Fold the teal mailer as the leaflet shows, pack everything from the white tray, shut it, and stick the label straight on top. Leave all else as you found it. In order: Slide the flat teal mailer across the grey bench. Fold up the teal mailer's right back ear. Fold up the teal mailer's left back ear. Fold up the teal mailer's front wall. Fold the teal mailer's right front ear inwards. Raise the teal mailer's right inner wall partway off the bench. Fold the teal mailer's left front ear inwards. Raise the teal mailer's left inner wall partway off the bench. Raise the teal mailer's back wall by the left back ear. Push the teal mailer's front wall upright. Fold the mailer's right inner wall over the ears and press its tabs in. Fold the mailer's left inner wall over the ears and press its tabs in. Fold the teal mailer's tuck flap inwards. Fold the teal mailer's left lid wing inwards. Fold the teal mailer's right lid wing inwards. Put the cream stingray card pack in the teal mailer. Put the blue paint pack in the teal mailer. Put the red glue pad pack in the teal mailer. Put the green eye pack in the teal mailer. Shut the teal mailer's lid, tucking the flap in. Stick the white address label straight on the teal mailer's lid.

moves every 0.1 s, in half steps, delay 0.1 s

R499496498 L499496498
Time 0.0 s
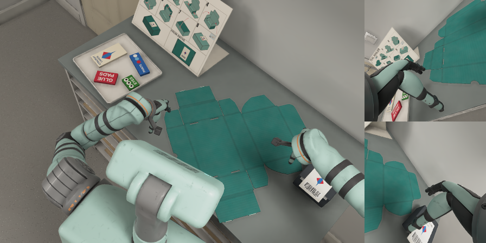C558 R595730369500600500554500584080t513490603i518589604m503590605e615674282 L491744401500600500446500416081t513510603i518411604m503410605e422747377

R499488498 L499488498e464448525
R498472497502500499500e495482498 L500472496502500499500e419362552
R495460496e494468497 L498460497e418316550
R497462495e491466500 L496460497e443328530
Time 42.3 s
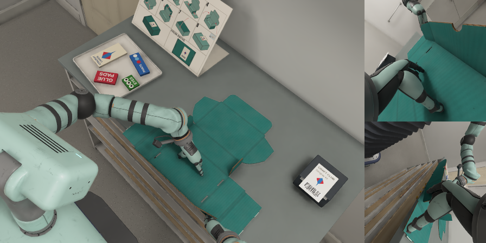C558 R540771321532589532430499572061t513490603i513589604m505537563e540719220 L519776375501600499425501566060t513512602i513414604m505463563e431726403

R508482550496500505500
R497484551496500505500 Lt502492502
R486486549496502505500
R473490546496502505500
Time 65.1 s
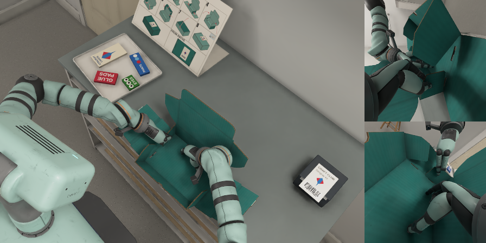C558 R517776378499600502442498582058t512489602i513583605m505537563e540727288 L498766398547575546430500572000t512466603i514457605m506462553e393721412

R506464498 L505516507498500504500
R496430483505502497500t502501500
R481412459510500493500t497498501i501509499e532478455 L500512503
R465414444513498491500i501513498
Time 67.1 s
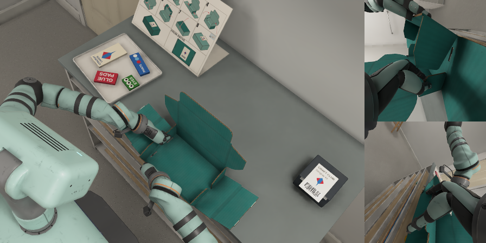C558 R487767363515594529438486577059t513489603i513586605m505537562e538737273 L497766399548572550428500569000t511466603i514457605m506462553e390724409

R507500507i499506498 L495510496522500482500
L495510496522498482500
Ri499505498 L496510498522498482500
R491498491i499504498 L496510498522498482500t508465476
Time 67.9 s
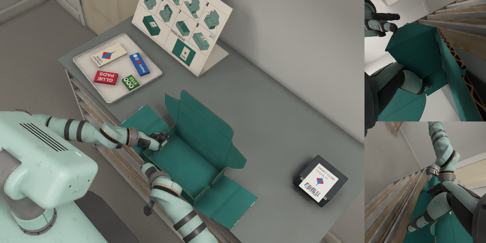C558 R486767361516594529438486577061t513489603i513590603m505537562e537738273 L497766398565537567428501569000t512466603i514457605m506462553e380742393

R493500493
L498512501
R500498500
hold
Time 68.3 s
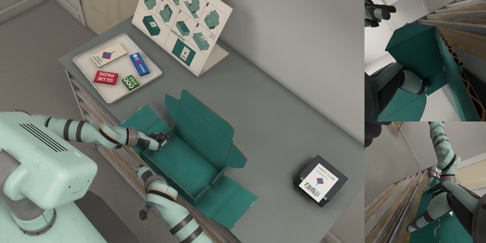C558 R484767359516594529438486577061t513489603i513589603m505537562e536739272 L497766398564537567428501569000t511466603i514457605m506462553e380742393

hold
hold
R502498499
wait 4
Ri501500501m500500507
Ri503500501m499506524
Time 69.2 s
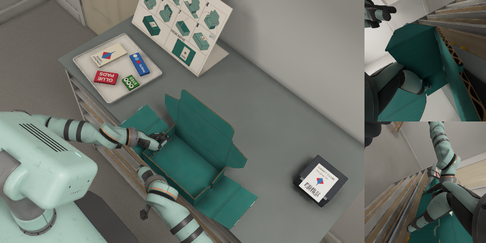C558 R485767359516594529438486577061t513489603i513589603m505537562e536739272 L497766398564537567428501569000t511466603i514457605m506462553e380742393

Ri504500501m498529538
Ri504500500m499548533
Rm500540518
Ri501500500m501525503
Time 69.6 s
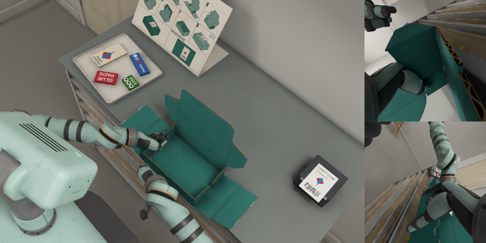C558 R485767359516594529438486577073t513489603i517589604m503562601e536739272 L497766398564537567428501569000t512466603i514457605m506462553e380742393

Rm500512500
hold
hold
hold
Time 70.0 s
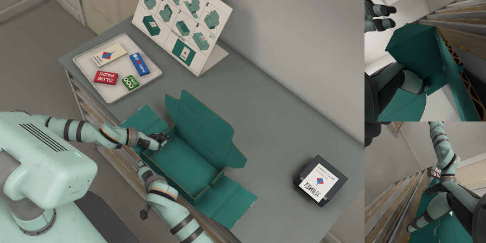C558 R485767359516594529438486577080t513489603i518589604m504588605e536739272 L497766398564537567428501569000t512466603i514457605m506462553e380742393

Rm500501500
hold
Re489510495
R499498498e465536485
Re443554479
Re430558480
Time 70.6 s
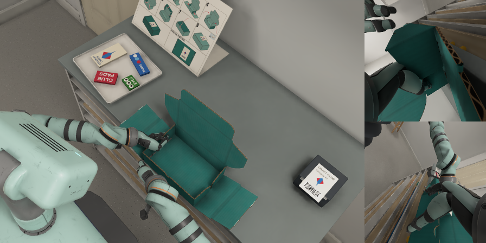C558 R485767359516594529438486577080t513489603i518589604m503590606e533742270 L497766398564537567428501569000t511466603i514457605m506462553e380742393

Re424554482
Re444536490
hold
hold
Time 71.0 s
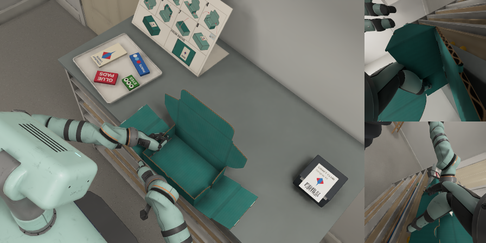C558 R484767359515594529438486577080t513489603i518589604m503590606e519753266 L497766398564537567428501569000t512466603i514457605m506462553e380742393

hold
R505498494t500503501i500499501m500499500
R536498468498498504500t500511501i500490501m500494499
R567498439499496508500t500516501i500485501m500488500
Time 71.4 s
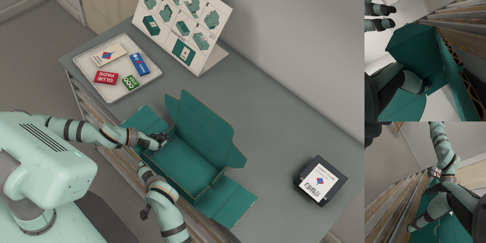C558 R485767359516594529438486577080t513490603i518589604m503590606e519753266 L497766398564537567428501569000t512466603i514457605m506462553e380742393

R579500425499494508500m500488500e551464406
R581502424497494510500t500511500i500490500m500488500e544456406
R580500427497494510500t500505500i500495500m500489500e542446407
R580500427497496510500t500505500i500495500m500495500e536440412
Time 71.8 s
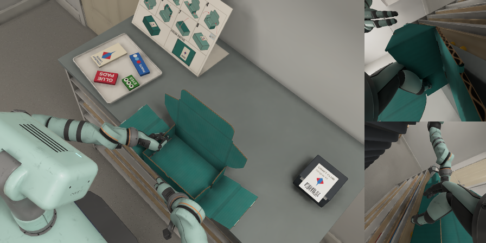C558 R501767344508596528436483575056t513506605i518573605m504576605e530745247 L497766398564537567428501569000t512466603i514457605m506462553e380742393

R580502427497496510500i500497500m500495500e526438416
R580500427497494510500t500511499i500494499e518440424
R580500427497494510500t500501500i500499500m500498500
R579500428497494510500
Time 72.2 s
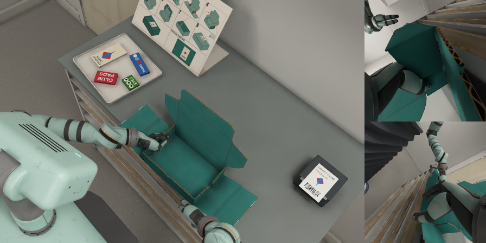C558 R519768327500596527435480573043t513512604i517567605m504568605e536732228 L497766398564537567428501569000t512466603i514457605m506462553e380742393

R576500427497494510500
R579502428497496510500
R581502431497494510500
R583502444497494510500
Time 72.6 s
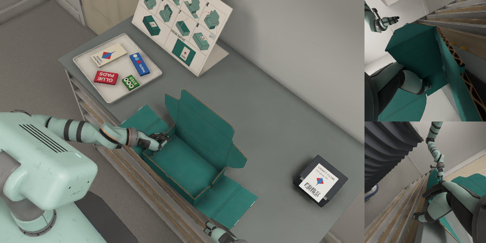C558 R537768310492596525434476571043t513512605i517568605m504568605e536721217 L497766398564537567428501569000t512466603i514457605m506462553e380742393

R584506490497494510500
R582512540497494510500
R578514570495494511500
R567512578496494508500
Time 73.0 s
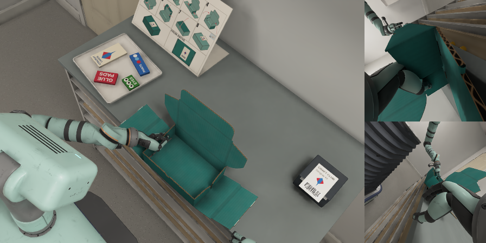C558 R556770307483596524433471568044t513511605i517568605m504568605e541721224 L497766398564537567428500569000t512466603i514457605m506462553e380742393

R536506551498496504500
R508500519
hold
hold
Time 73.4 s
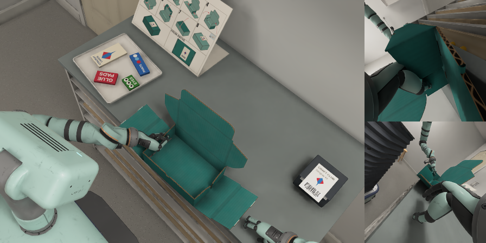C558 R565772317477595522432468566044t513511605i517568605m504568605e547723241 L497766398564537567428501569000t511466603i514457605m506462553e380742393

R497498502
hold
R495498503
R495498503
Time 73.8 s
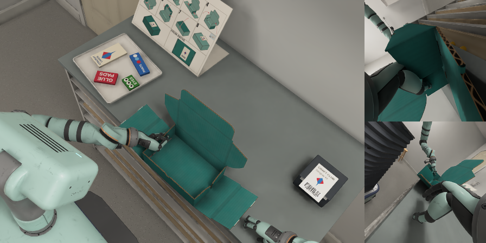C558 R565772318478595522432469566044t513511605i517568605m504568605e547724241 L497766398564537567428501569000t512466603i514457605m506462553e380742393

hold
hold
R486492515502500503500
R475484527506498508500
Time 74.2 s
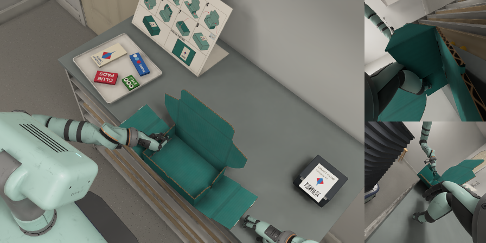C558 R565772318478595522432469566044t513511605i517568605m504568605e547724241 L497766398564537567428501569000t512466603i514457605m506462553e380742393

R472464527511498512500
R473444524516500516500
R469440529516500516500
R464444535511500512500
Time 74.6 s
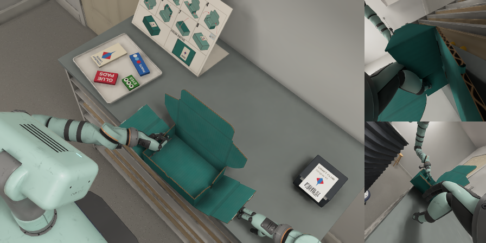C558 R559764324470591529435458563043t513511605i517568605m504567605e546724241 L497766398564537567428501569000t512466603i514457605m506462553e380742393

R457452540507500507500
R452458543
R450464547
R448470548
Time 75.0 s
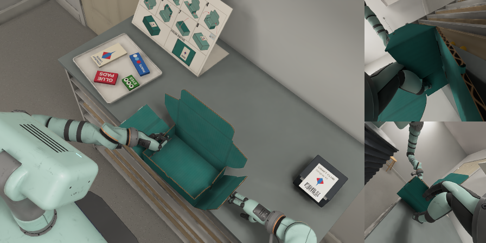C558 R550754332464587534437450560043t513511605i517568605m504567605e546725243 L497766398564537567428501569000t512466603i514457605m506462553e380742393

R447480549
R447488549m500501500
R455494541
R467502530m500502500
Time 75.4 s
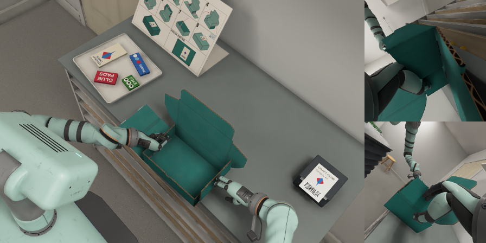C558 R538749343464587534437450560043t513511605i517568605m504567605e547726248 L497766398564537567428501569000t512466603i514457605m506462553e380742393

R473510524
R474516523
R478522520
R481528518m500499500
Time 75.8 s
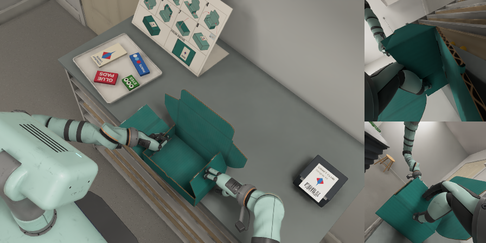C558 R532751349464587535438450560044t513511605i517567605m504569605e545729253 L497766398564537567428501569000t512466603i514457605m506462553e380742393

R483532514499500498500
R488534511495500496500
R491530509489500488500
R493522507485502481500m500498500
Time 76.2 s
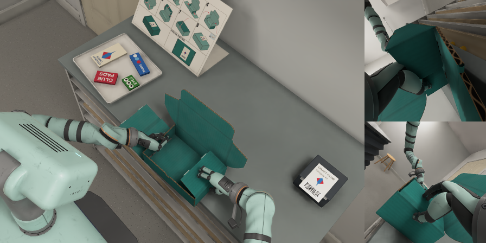C558 R529758352465587533437451561045t513511605i517568605m503569605e543733256 L497766398564537567428501569000t511466603i514457605m506462553e380742393

R493516507480502478500
R491510509476500476500
R491506509474500474500m500499500
R495506506474500474500
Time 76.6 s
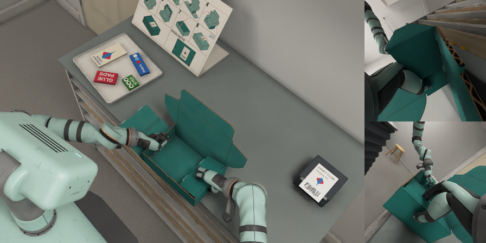C558 R528763354480596520431471567044t513511605i517568605m504568605e546728260 L497766398564537567428501569000t512466603i514457605m506462553e380742393

R495512503481500479500
R497522502486500488500m500499501
R497528500
R499530498
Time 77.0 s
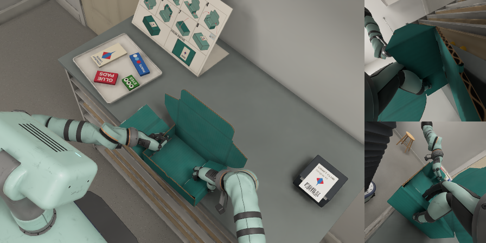C558 R527766354495600505428492569044t513511605i517568605m504568605e549723265 L497766398564537567428501569000t511466603i514457605m506462553e380742393

R499520498
hold
hold
Rm499502501
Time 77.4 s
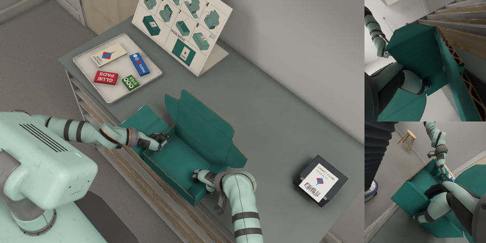C558 R527770354495600505428493569043t513511605i517568605m504566605e548725266 L497766398564537567428501569000t512466603i514457605m506462553e380742393

R500502500t500503500i500497500m499500500
R500508500498500497500t500508500i500492500
R500512500494500495500t500512500i500488500
R499514498494500495500t500507499i500496499m501498500
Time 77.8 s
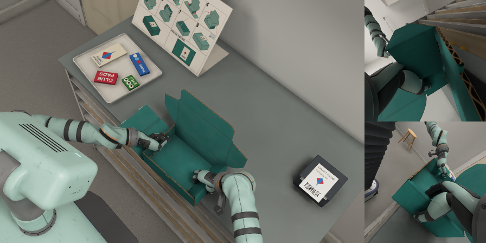C558 R527771354497600503428496570038t513514605i517564606m503565605e548725266 L497766398564537567428501569000t512466603i514457605m506462553e380742393

R500516497494500495500t502522494i500489497m501492498
R500516497t504536486i499481493m501487496
R500514497t505537483i499478492m500488496
R500510497t505535484i499476491m500488497
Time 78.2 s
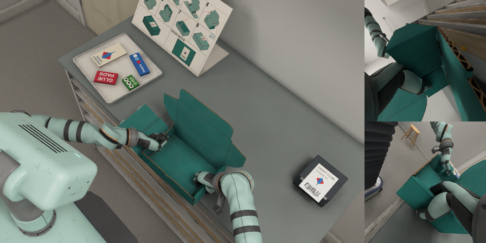C558 R528773353501600500428501570021t513524602i517557604m504558603e548725267 L497766398564537567428501569000t512466603i514457605m506462553e380742393

R502508499502500503500i500477491m500489497
R502506499506500505500i502480492m500490498
R502502496507500507500t505525487i503479491m500491498 Lt506466477i509537471
R502504496505500507500t504525487i500478490m501489497
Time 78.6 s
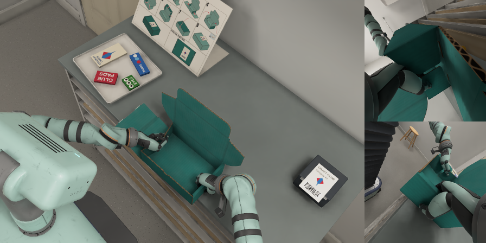C558 R529774352498600502428497570003t513535600i517550603m503551603e548726265 L497766398564537567428500569000t512465603i514457605m506462553e380742392

R504504495503500505500t504526486i500476488m501488495
R505504494m501487494
hold
R504506495t504523488i500476488
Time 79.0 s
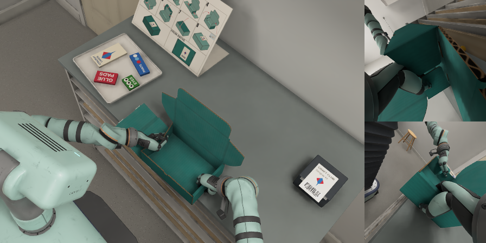C558 R529774352495600505428493569003t513536601i517551604m505551604e547726264 L496766398564537567427501569000t512465603i514457605m506462553e380742392

Rt503522488i500477488
Rt503520489i500478489
Rt503519490m499487493
Rt503518491i500479490 Lt505474486i507531480
L501506502t501490496i502512495
L501502502t500501500i500499500
L501502502t500501500i500499500
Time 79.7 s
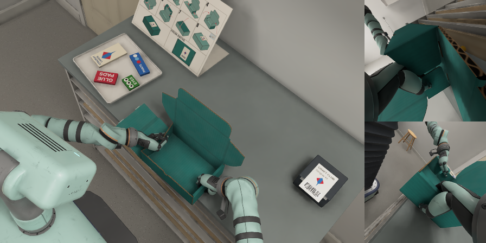C558 R529774352495600505428493569003t513535601i518550604m503551604e547726264 L496766398564537567428501569000t512466603i514456605m506462553e380742393

Rt502518492i499480491 L497500500t500501500i500499500
L490490490t501502499i500499499
L483480483498500501500t501505500i500494499m500500501
L483468483492498506500t501513501i499487499m500499503
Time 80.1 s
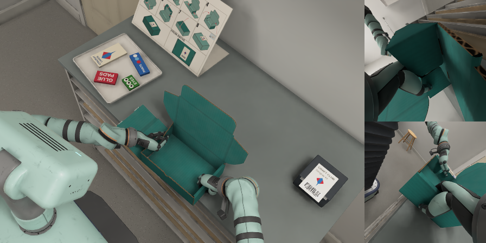C558 R530773352495600504428494569003t512534602i516549604m503550603e547726263 L496765397564537567427500569000t511468603i514454606m506462553e379742392

Ri501482491 L488462486484498511500t501517501i499483500m500500504
Rt503518492i502483492 L494458492477498516500t500519501i499482500m500501507
L498456494471498518500t500519501i500483501
Rt502517492i496486493 L501458492469498519500i500487500m499501505
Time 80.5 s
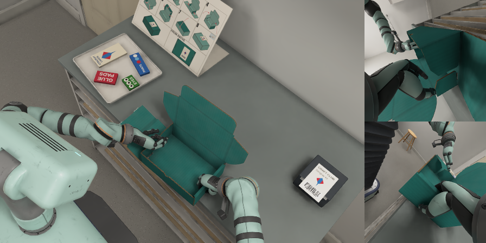C558 R530773352496600504428494570003t513533602i521549604m503550603e547726263 L493757394560549563427502568022t512484604i513437605m506462557e379735399

Rt501516493i495487494 L506462488471498521500i500492500
Rm500489493 L513468484471498521500
Rt502517493i499485493 L519474482469498519500
Rt503518492m501488493 L527482479469498519500
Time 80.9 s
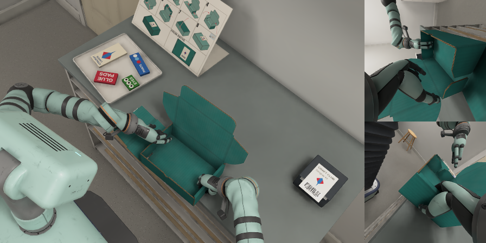C558 R530773352496600504428494570003t513533602i518549604m503550603e547726263 L494750391550571550425507565041t512498605i513424605m505463562e386725408

L530488474469498519500
L532490473469498519500
Ri498484492m501488492 L535490473469500519500
Rm501487492 L533492474469500519500
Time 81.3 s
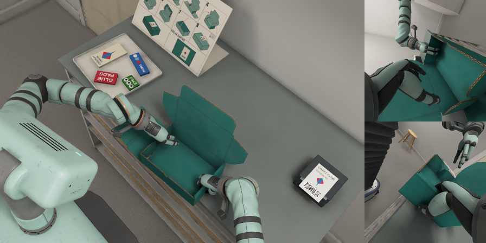C558 R530774352496600504428494569003t513533602i519549604m503550603e547726263 L500748386537587532422510562042t512498605i513424605m505463562e398720412

Rt503519492 L532492473469498519500
Rt504521490i502482491 L535494473469498519500
Rt504522489i503481491m501486491 L536494475469498519500
L534496476471498518500
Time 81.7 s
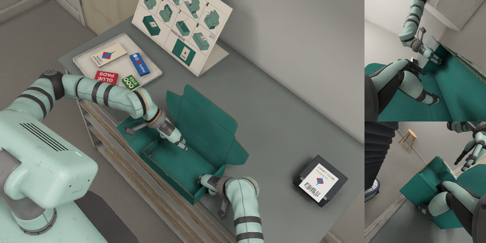C558 R530774352496600504428494569003t512533602i515549604m503549602e547726263 L507747379523597511420513559042t512498605i513424605m505463562e411717413

Ri500481491 L538500474471496515500
Rt503521490 L557510463481494504500
L574520453490492492500
L584526449495492489500
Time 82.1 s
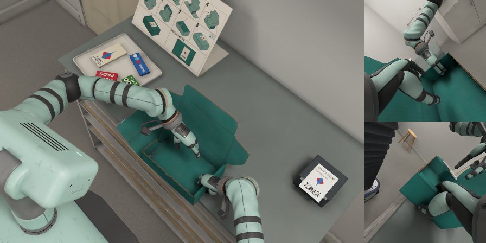C558 R530774352496600504428494570003t513533602i517549604m504549602e547726263 L517748372513599491417516553042t512498605i513424605m505463562e423717410

Rt503520491i499482492 L580534451495492489500
L562552464495492489500
Rt502519492i500483492 L542566476499494491500
L521544488
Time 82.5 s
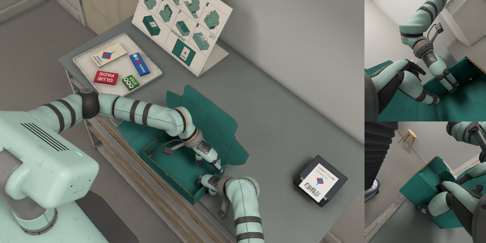C558 R530774352495600504428494570003t513533602i515549604m504549602e547726263 L534757362520597487415524548042t512498605i513424605m505463562e436725400

Rt503518492 L505514497500498497500
hold
hold
Rt503519492i503483491
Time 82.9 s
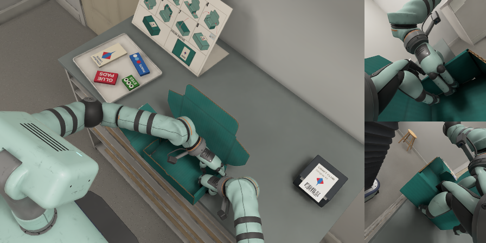C558 R530774352495600504428494569003t512533602i514549604m504549602e547726263 L537763361522597487415526546042t512498605i513424605m505463562e437728396

Ri503482491
hold
Rt503520491 L498496501
Rt503521491
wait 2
L496508501500502500500
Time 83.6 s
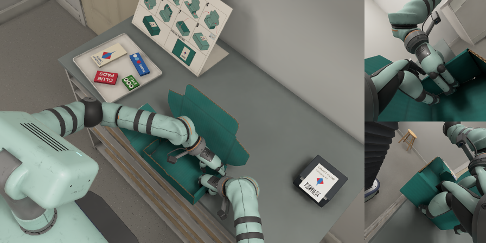C558 R530774352495600504428494570003t512533602i515548604m504549602e547726263 L537763361522597488415526546042t512498605i513424605m505463562e437728397

L494520502500504500500
L495520503
R499506498t503520491 L498514501
L498516501
